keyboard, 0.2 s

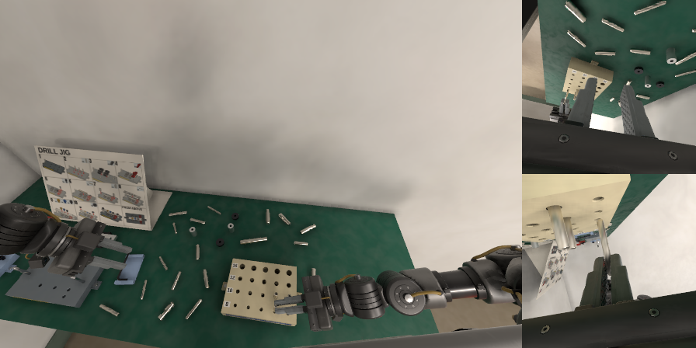R 49 619 104, -93 36 -4, 4 0 -100, 7. L -352 516 193, 57 82 4, -8 0 100, 30. Base. Camera 725, 0 73 68, 100 0 0

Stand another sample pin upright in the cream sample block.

R> d1 f5 x7
